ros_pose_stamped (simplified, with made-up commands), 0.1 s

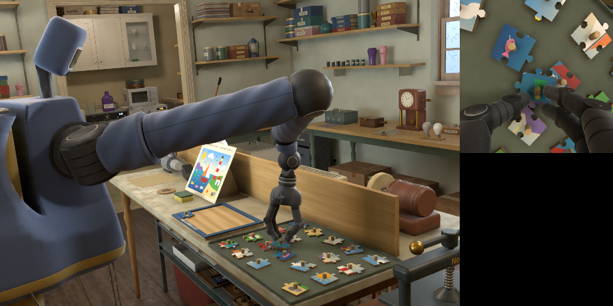R 694 -269 47, -14 6 -99, -36 93 10, 17, tips 0 -20 176, 15 19 178, -15 19 178. Base. Camera -373 -1386 656, 60 78 -20, 78 -62 -8
pose: {position: {x: 0.6937, y: -0.2690, z: 0.0465}, orientation: {x: 0.187, y: -0.979, z: -0.041, w: 0.063}}
gripper: {position: 0.0166}
thumb: {thumb_x: 0.0000, thumb_y: -0.0201, thumb_z: 0.1764}
index: {index_x: 0.0152, index_y: 0.0189, index_z: 0.1779}
middle: {middle_x: -0.0152, middle_y: 0.0189, middle_z: 0.1782}
base: {forward: 0.0000, left: 0.0000, turn_left: 0.000}

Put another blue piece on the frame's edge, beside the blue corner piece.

pose: {position: {x: 0.6918, y: -0.2695, z: 0.0391}, orientation: {x: 0.187, y: -0.979, z: -0.043, w: 0.062}}
gripper: {position: 0.0167}
thumb: {thumb_x: 0.0000, thumb_y: -0.0203, thumb_z: 0.1763}
index: {index_x: 0.0152, index_y: 0.0191, index_z: 0.1779}
middle: {middle_x: -0.0152, middle_y: 0.0190, middle_z: 0.1782}
